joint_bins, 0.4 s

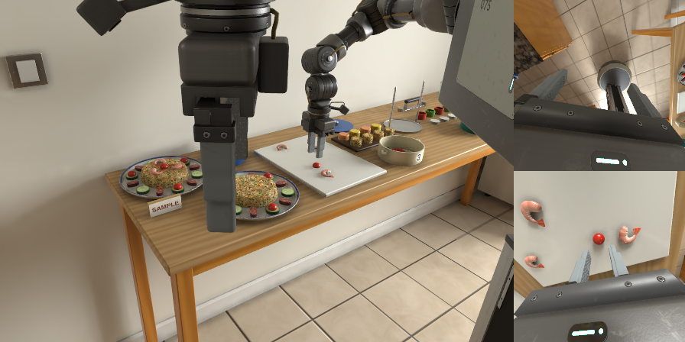R joints 68 76 -101 110 -60 -16 88, 345 -500 68, 1 -1 -100, -53 85 -1, 34. L joints 139 38 -135 98 -75 35 140, 513 369 441, 0 0 -100, 0 -100 0, 110. Torso joints 888. Camera 477 669 604, 4 -89 -46, -100 -5 1

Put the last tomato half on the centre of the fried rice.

124 131 126 127 134 127 122 78 128 128 128 129 128 128 129 255 128
